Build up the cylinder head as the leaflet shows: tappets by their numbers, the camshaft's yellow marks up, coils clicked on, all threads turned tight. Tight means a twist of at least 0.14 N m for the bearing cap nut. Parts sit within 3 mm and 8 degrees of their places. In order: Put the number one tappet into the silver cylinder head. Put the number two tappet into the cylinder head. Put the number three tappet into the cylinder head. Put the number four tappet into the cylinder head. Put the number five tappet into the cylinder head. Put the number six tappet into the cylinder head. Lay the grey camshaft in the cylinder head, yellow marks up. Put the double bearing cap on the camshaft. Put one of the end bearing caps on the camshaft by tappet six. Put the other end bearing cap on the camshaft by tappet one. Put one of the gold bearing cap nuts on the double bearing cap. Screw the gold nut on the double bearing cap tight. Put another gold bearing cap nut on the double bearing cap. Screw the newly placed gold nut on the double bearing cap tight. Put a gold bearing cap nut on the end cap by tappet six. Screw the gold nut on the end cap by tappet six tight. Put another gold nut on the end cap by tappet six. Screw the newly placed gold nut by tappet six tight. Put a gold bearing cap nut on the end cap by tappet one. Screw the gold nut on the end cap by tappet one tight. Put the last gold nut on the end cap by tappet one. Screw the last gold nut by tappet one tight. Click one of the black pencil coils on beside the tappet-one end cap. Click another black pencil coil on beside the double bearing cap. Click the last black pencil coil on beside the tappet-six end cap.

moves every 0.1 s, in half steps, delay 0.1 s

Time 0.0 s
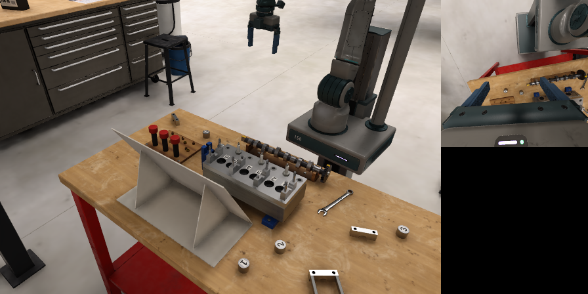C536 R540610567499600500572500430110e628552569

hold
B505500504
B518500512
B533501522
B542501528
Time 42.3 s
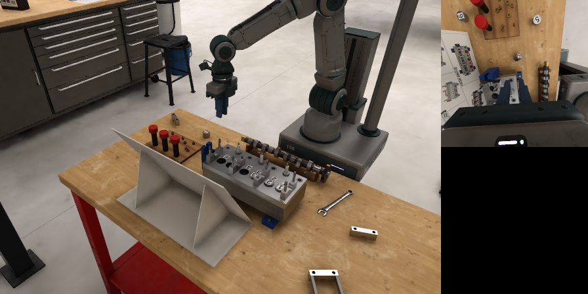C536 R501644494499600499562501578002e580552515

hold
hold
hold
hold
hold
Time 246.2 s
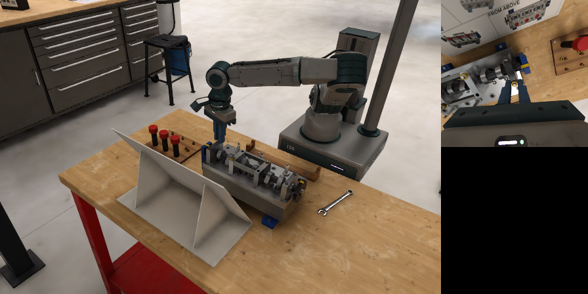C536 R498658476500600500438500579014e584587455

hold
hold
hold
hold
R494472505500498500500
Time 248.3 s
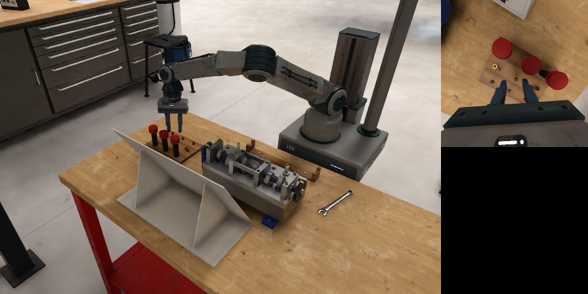C536 R453679521499598482400500505034e529595491

R495532486e492522488
R499516493500500500500
hold
hold
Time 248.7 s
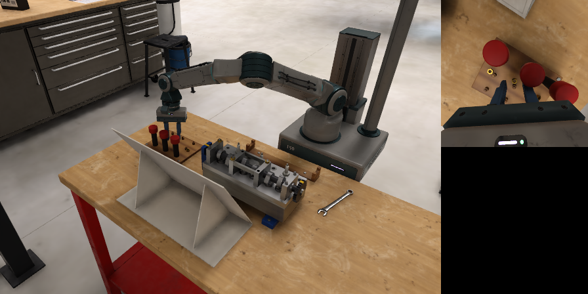C536 R452685518499598482400500504034e527600489

hold
hold
R502500499
R500498497
R500498497
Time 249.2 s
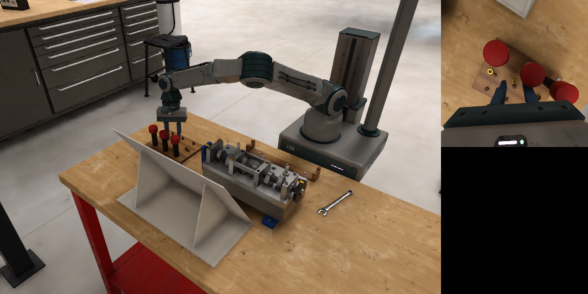C536 R452685518499598482400500504034e527600489

hold
hold
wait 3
R500518500500498500500
R500536500
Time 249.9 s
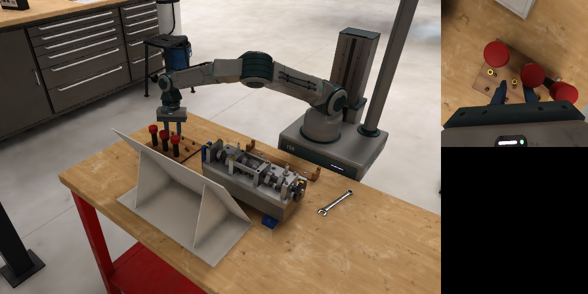C536 R452685518499598482400500504034e527600489

R500538500500498500500
R501528502
R501514502
hold
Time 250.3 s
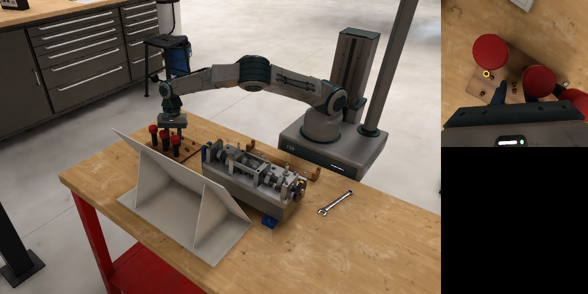C536 R452692518500598482400500503034e525603489

hold
R500500500500500500467
hold
hold
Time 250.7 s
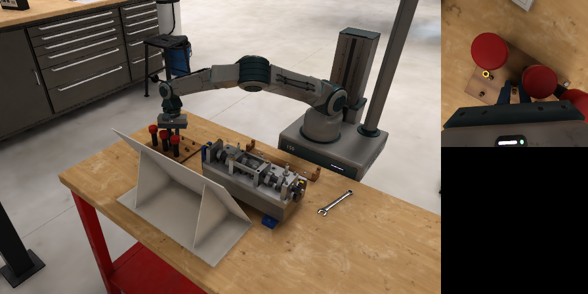C536 R452693518499598482400500503012e525603489

hold
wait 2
R500474500
R500448500
R503422497500492500500
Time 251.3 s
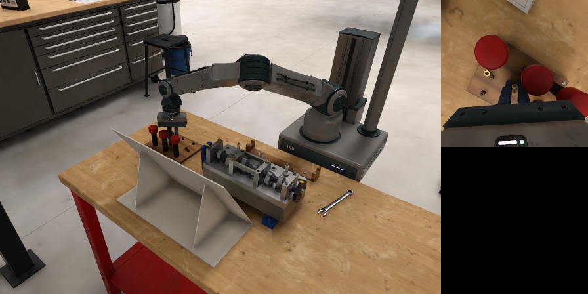C536 R452689518499598482400500503012e525602489

R506408492500482500500e523462502
R512404484500466500500
R521412476502448499500
R524430473502434499500
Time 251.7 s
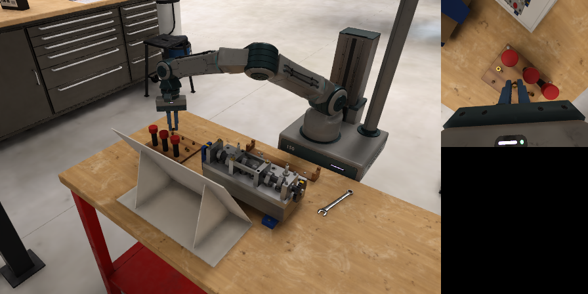C536 R454670515502598483401499483012e530593490

R525450470499428498500
R525468468499426498500e516482497
R526480469502426499500
R526486469502426499500
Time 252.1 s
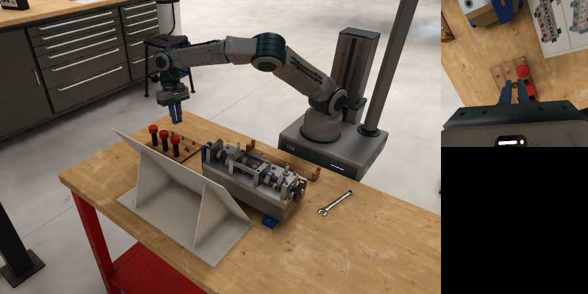C536 R460660509511599487424499435012e535587491

R525488470500426500500
R525490470500424500500
R525490470502424499500
R523488472502426499500e524486487
